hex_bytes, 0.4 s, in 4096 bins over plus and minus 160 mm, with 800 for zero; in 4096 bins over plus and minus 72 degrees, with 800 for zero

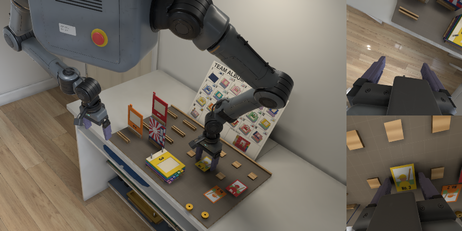R 223 1022 1050, -1 100 0, 69 0 -73, 72. L -218 888 1048, 9 99 14, 83 0 -56, 94. Base. Camera 1053, 5 60 80, 100 -8 0

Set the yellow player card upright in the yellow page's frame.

7FB7F8827800800800A84800800800800800800000800800800
